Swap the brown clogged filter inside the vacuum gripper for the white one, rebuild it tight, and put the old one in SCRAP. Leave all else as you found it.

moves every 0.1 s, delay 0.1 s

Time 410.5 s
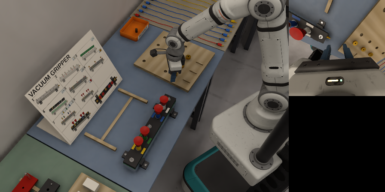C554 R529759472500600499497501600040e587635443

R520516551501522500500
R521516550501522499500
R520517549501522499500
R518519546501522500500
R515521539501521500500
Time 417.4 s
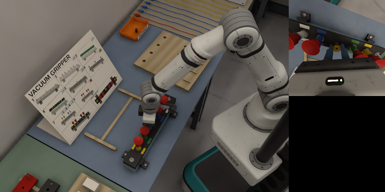C554 R502772413500600501488501401024e564645418

R500505500
R500505500
R501505500
R501506500500500500500
R500500500
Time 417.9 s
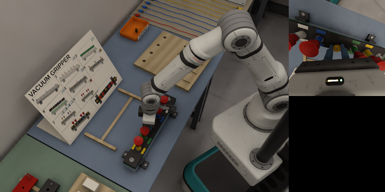C554 R502773413500600500488500401024e563645418

hold
hold
hold
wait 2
R501500500500523500500
R501501500500546500500
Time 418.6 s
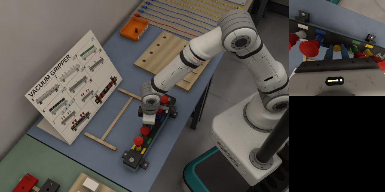C554 R502773413500600500476500403024e563645418

R501501500500557500500
R501501500500558501500
R501501500500558501500
R501501500500558500500
R501501500499558500500
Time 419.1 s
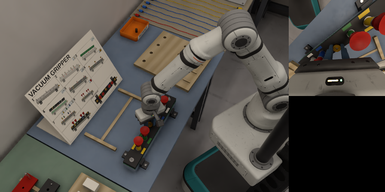C554 R502773413500600500404500471024e563645418

R500501500499558500500
R500501500500558500500
R500501500500558500500
R500501500500558500500
R500501500500558501500
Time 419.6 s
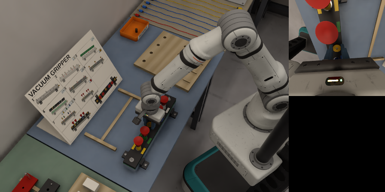C554 R502773413500600500427500568024e563645418

R500501500500558501500
R500501500500558500500
R500501500500558500500
R500501500500558500500
R500501500500557500500
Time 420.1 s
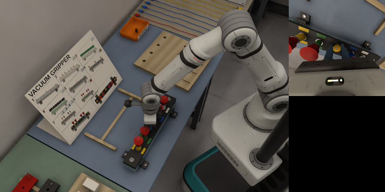C554 R502773413500600500523500597024e563645418

R500501500500557501500
R500501500500558501500
R500501500500558500500
R500501500500558500500
R500501500500558500500
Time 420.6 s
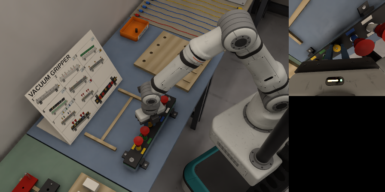C554 R502773413500600500596500529024e563645418

R500501500500558501500
R500501500500558501500
R500501500500558500500
R500501500500558500500
R501501500500558501500
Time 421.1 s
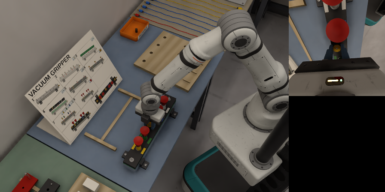C554 R502773413500600500573500432024e563645418

R501501500500554501500
R501501500500535500500
hold
hold
R501501500500500500500
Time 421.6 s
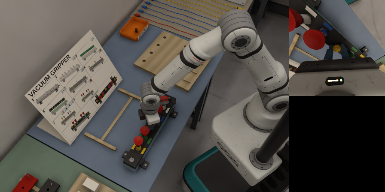C554 R502774413500600500529500404024e563645418

R500500500
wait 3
R500500500500500500510
R500500500500500500508
hold
hold
R500500500500498500500
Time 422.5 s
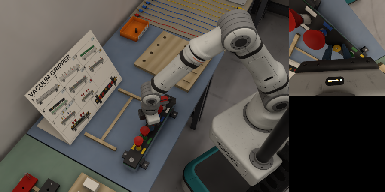C554 R502774413500600500529500404032e563645418

R500500500500481500500
R500500500500459500500
R501500500500446500500
R501500500500443500500
R500500500500442500500
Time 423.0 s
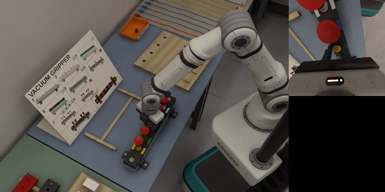C554 R502774413500600500584500446032e563645418

R500500500500442500500
R500500500500443500500
R500500500500443500500
R500500500500442500500
R500500500500442500500
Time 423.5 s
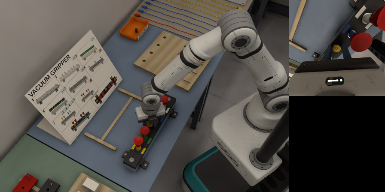C554 R502774413500600500589500546032e563645418

R500499500500443500500
R500499500501443500500
R500500500501442500500
R500500500500442500500
R500500500500443500500
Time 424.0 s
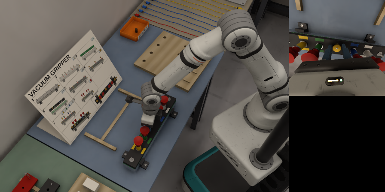C554 R502774413500600500505500600032e563645418

R500500500500443500500
R501500500501442500500
R501500500501442500500
R500500500500442500500
R500500500500443499500
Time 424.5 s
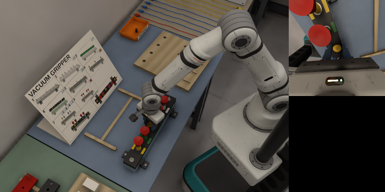C554 R502774413500600500416500554032e563645418

R500500500500443500500
R500499500500442500500
R500499500500442500500
R500500500501443500500
R500500500500443500500
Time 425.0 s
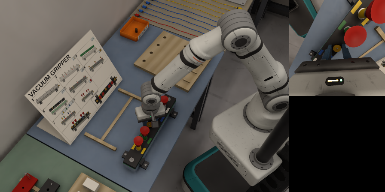C554 R502774413500600500411500454032e563645418

R500500500500444500500
R500500500500461500500
R500500500500483500500
hold
R500500500500500500489
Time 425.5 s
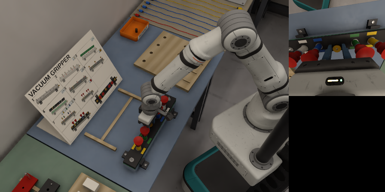C554 R502774413500600500449500414032e563645418

hold
hold
hold
R500499500500502500500
R500499500500519500500
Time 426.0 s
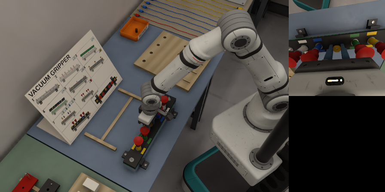C554 R502774413500600500448500414025e563645418

R500499500500541501500
R500499500500554501500
R501499500500557500500
R501499501500558500500
R501499501500558500500
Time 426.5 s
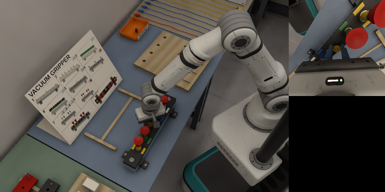C554 R502774413500600500401500488025e563645418

R501499501500557500500
R501499501500557500500
R501499501500558500500
R501499501500558500500
R502499500500558501500
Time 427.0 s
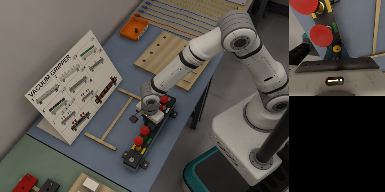C554 R502774413500600500439500580025e563645418

R502499500500558501500
R502499500500557500500
R502500500499557500500
R502499500499558500500
R502499500499558500500
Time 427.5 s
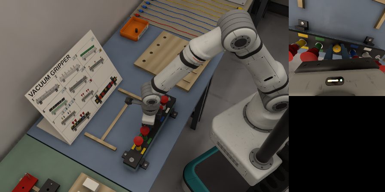C554 R502774413499600500539500592025e563645418

R502499500499557499500
R502499500499557499500
R502500499500558500500
R501500499500558500500
R501500499499558500500
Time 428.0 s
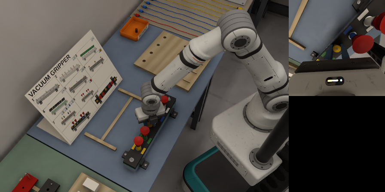C554 R502774413500600500599500513025e563645418

R501500499499558500500
R501500499500558500500
R501500499500557500500
R501500499500557500500
R501500499500556500500
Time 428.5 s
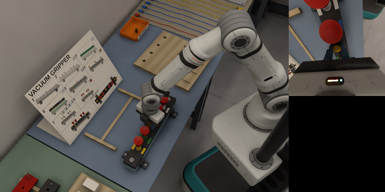C554 R502774413500600500561500421025e563645418

R501500500500539500500
R501499500500517501500
hold
R501499500500500500500
hold
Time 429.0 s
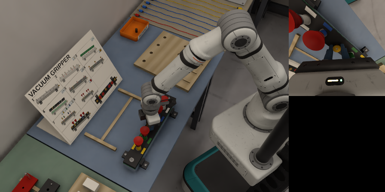C554 R502774413500600500529500404025e563645418

R501499500500500500510
R501499500500500500508
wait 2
R500500500500498500500
R499500500500481500500
R500500500500459499500
